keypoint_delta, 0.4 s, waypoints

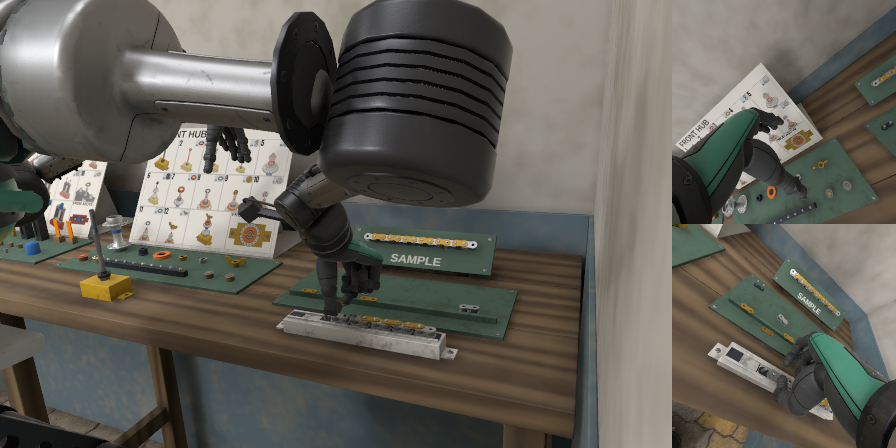R -8 330 689, -1 100 0, 45 1 89, 7, tips 18 32 106, 18 63 108, 6 44 65, -10 42 58, -22 41 52. L -218 147 989, 0 100 0, -43 0 -90, 96, tips 15 12 123, 21 -106 124, 4 -106 125, -13 -107 122, -28 -104 102. Base. Camera 370, -2 28 96, 100 6 0

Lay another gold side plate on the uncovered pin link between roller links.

R545505568504501505498501498t500500500i500499500m500499510r500498508l501499507 L500500500 B500500500
